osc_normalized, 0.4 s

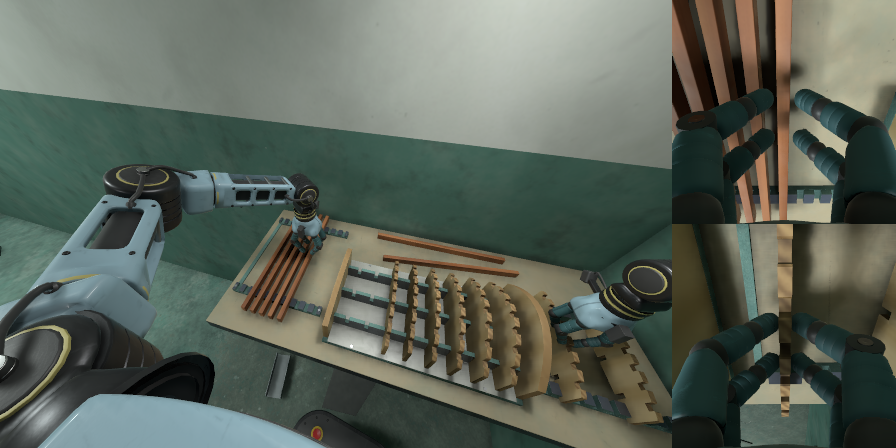R 512 -363 88, -1 0 -100, 13 -99 -1, 7, tips 18 -11 132, 19 13 131, -19 12 131, -19 -11 131. L 517 302 59, 0 -1 -100, 13 -99 1, 15, tips 19 15 131, 19 -16 131, -19 -16 131, -19 16 131. Base. Camera 128 34 619, 65 29 -70, 41 -91 0

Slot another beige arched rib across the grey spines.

[0.001, -0.001, 0.141, 0.000, 0.000, 0.000, 1.00, 0.002, 0.146, -0.081, 0.000, -0.214, -0.136, 0.000, -0.215, -0.137, 0.000, 0.194, -0.134, 0.000, 0.000, 0.000, 0.000, 0.000, 0.000, 0.73, 0.000, 0.000, 0.000, 0.000, 0.000, 0.000, 0.000, 0.000, 0.000, 0.000, 0.000, 0.000, 0.000, 0.000, 0.000]
